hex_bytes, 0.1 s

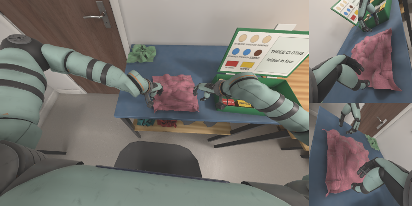R 219 454 275, 0 100 0, -62 0 79, 26, tips 13 20 104, 18 58 105, 4 58 106. L 3 455 281, 0 100 0, -70 0 -71, 26, tips 13 -20 105, 18 -59 105, 4 -58 105. Base. Head 6 54. Camera 1341, -1 88 47, 100 1 0

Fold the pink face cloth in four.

7CE8467FF8088078B0AD88008008008008008008008008007CC7D27FE7FE80472AAD0800800800800800800800800800800800800800800
